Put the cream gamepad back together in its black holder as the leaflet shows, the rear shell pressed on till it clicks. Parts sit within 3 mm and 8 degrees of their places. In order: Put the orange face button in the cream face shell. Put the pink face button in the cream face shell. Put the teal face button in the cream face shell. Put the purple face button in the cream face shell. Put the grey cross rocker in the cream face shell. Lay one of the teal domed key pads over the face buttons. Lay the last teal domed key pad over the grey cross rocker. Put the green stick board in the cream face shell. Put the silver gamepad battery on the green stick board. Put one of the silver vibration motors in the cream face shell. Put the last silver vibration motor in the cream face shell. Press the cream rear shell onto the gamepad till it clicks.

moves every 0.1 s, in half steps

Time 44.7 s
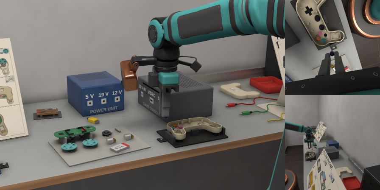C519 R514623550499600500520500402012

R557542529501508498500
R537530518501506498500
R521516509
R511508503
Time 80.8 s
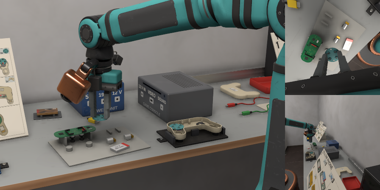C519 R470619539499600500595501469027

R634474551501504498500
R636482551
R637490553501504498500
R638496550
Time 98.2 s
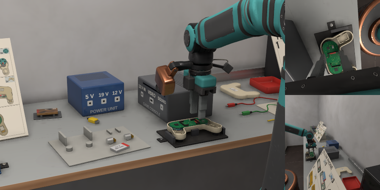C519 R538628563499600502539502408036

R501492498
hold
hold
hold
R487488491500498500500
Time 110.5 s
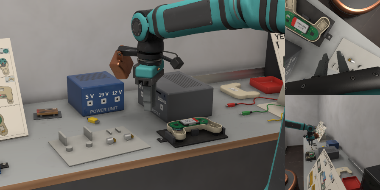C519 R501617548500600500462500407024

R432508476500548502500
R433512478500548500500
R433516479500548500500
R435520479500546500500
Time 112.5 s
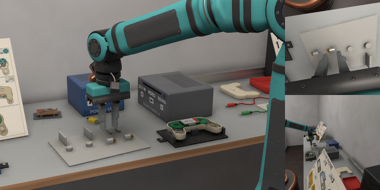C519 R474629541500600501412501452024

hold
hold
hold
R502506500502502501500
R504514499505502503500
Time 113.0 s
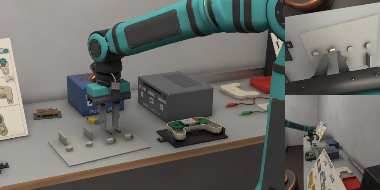C519 R474629541500600501412501453024

R504524499507500504500
R503526497507500504500
R502524500
R502522500
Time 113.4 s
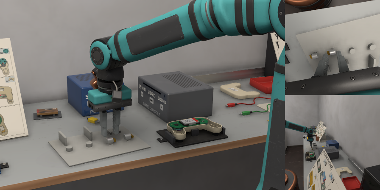C519 R474634541498600504412500453024

R500518500
R502514500500500502500
R501508498
R501504498
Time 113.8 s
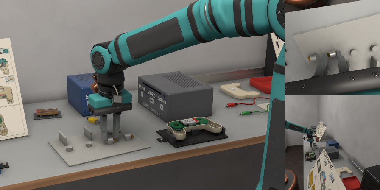C519 R474636541497600505412500453024

hold
R502500500
hold
R502498500500500500497
R501498498500500500496
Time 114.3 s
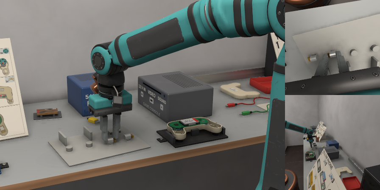C519 R474637541497600505412500453021

hold
R502498500500500500497
hold
R502498500500500500497
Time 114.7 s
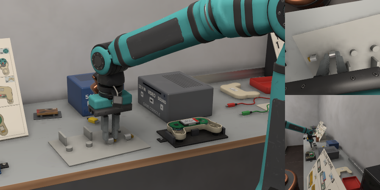C519 R474637541497600504412500453018

hold
hold
R500498498502500500496
R500496500500500500508
R500494500
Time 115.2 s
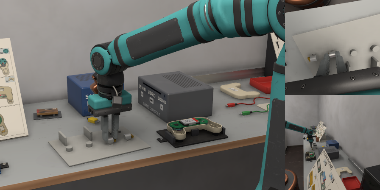C519 R474637541498600505412500453017

R502486500
R501480498
R501472498
R501470498
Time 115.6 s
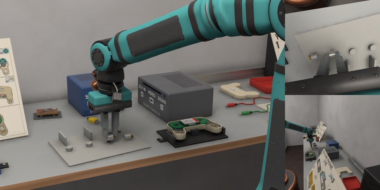C519 R474634541498600504412500453017

R502472500
R502480500
R502488500
hold
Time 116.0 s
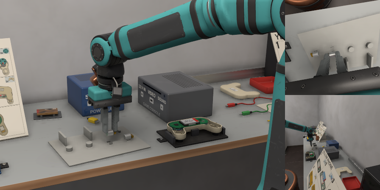C519 R474631541498600504412500453017

hold
hold
R508492500500506500500
R515488501500514500500
R523480501500524500500
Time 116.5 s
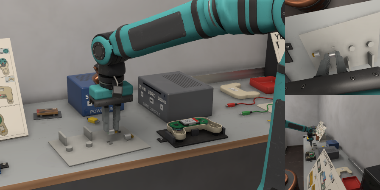C519 R475630541498600504410500457017

R527476500500532500500
R531472501500538500500
R535470502500544500500
R540470503498546500500
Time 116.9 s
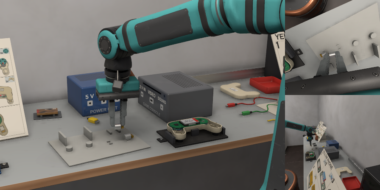C519 R479626541498600505403500474017

R542470502498548500500
R542472504498548500500
R542472504500548498500
R542474504500548498500
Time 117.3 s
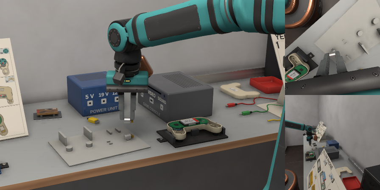C519 R487621542499600504400499505017

R542476504500548500500
R544480504498548500500
R547484505498548500500
R548486504498548500500
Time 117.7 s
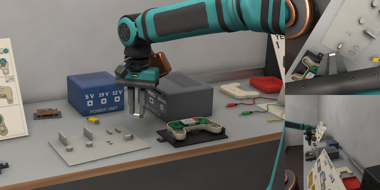C519 R494619543500600503405499532017

R548490504500548500500
R548492504500548500500
R548496504500548500500
R549500506498548500500
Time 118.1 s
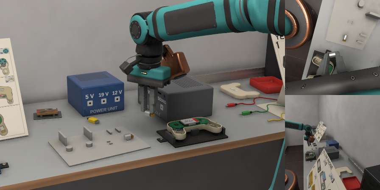C519 R502618544500600503418499557017

R548504504498548500500
R547510505500548500500
R545512505500548500500
R545516505500548500500
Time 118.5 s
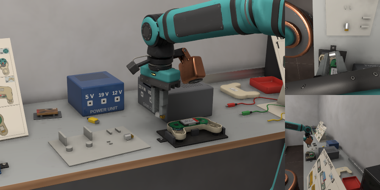C519 R509619545500600502436499577017

R545518505500548500500
R542522504500548500500
R540524503500548500500
R540524503500548502500
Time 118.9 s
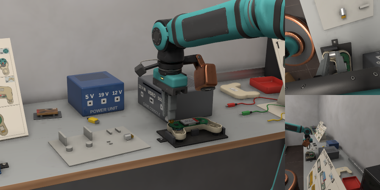C519 R515623546500600502457499590017

R538526503500548502500
R535522502500542502500
R529518501500536500500
R520512499500526500500
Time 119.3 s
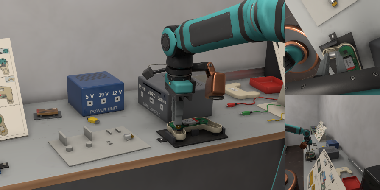C519 R522627547499600502482498598017

R514508499500518500500
R508504498
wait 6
R500498498
hold
hold
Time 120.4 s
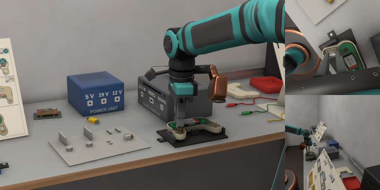C519 R523628547500600502488498599017

R500500498
R500504498500502500500
R500508498
R500510498
R501512498
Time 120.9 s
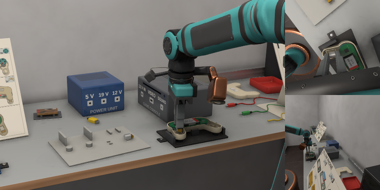C519 R523629547500600501489499599017

R501512498
R502510500
R500508500
R500506500
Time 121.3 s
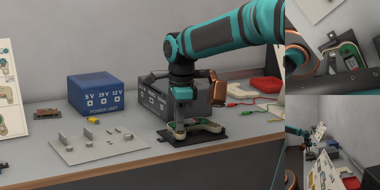C519 R523631547500600501489498599017

R500506498
hold
hold
hold
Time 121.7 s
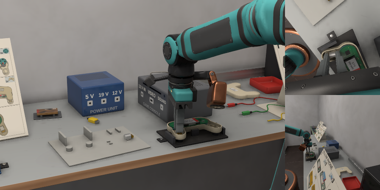C519 R523633547500600501489498599017

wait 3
R502498500
hold
hold
R501498498
hold
hold
R501498498500500500510
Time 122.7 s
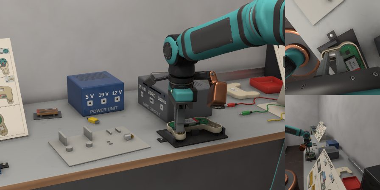C519 R523633547500600501489498599018

R501498498500500500503
R501498498500500500497
hold
R500494500
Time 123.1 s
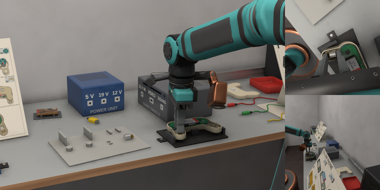C519 R523633546500600501489499599024

R500490500500500500497
R500482500
R501476498
R501472498
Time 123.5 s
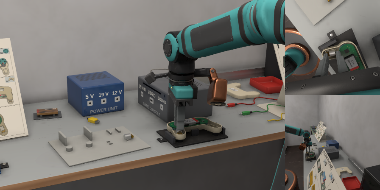C519 R523631547500600501489499599021

R501474498
R500480498
hold
hold
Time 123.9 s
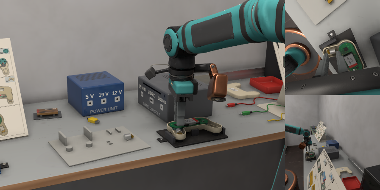C519 R523627546500600501489499599021

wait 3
R498494499500494500503
R493492498500486500500
R485488499500476500500
R482486500500468500500
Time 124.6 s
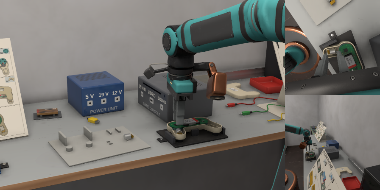C519 R522626546500600501483499599024

R478482501500460500500
R473480500500456500500
R471480499500452500500
R469480499500452500500
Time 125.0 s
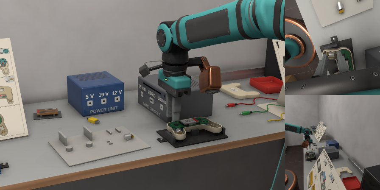C519 R518624547500600501460499592024

R469482501500452500500
R469484501500452500500
R467486500500452500500
R467488500500452500500
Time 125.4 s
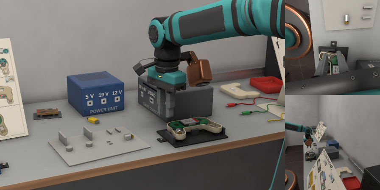C519 R512621547500600501436499577024

R467492498500452500500
R467494498500452500500
R467496498500452500500
R465496500500452500500
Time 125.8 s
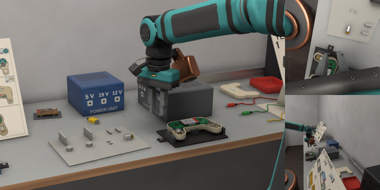C519 R507620547500600501420500560024

R465500500500452500500
R465502500500452502500
R467504498500450502500
R467504498500450502500
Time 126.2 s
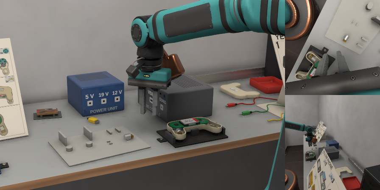C519 R501621547500600501405500532024

R468508497500452500500
R467510498500452500500
R469512499500452500500
R469512499500452500500
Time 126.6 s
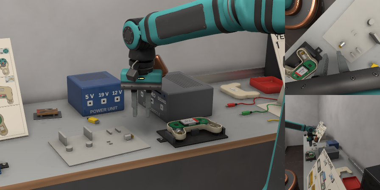C519 R495623547500600500400500504024

R471514499500452500500
R470516497500452500500
R473518498500452500500
R473518498500452500500
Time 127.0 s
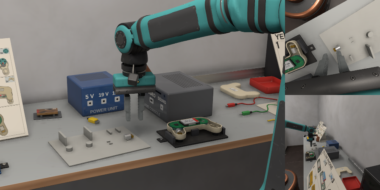C519 R490625547500600500403500477024

R477516499500458500500
R479512499500464500500
R487508499500476502500
R492504500500484502500
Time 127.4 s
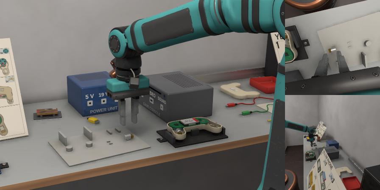C519 R487628547500600500410501456024

R496502499
R498500499500496500500
hold
hold
